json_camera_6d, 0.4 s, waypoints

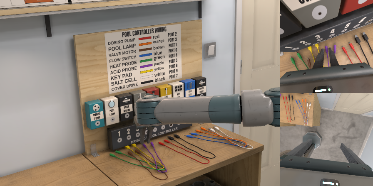R 776 -321 1710, 5 96 28, 85 -19 49, 128. L 25 236 1810, -10 76 64, 94 -14 31, 20. Base. Camera 783, -5 -96 -29
{"right": {"position": [0.776, -0.321, 1.710], "rotation": [-0.524, -0.216, 0.824, 0.850, -0.193, 0.491], "gripper": 0.128}, "left": {"position": [0.025, 0.236, 1.810], "rotation": [-0.323, -0.636, 0.701, 0.941, -0.139, 0.308], "gripper": 0.020}, "base": [0.000, 0.000, 0.000]}

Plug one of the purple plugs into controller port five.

{"right": {"position": [0.776, -0.321, 1.710], "rotation": [-0.525, -0.217, 0.823, 0.850, -0.193, 0.491], "gripper": 0.128}, "left": {"position": [0.024, 0.253, 1.825], "rotation": [-0.326, -0.634, 0.701, 0.940, -0.138, 0.311], "gripper": 0.020}, "base": [0.000, 0.000, 0.000]}
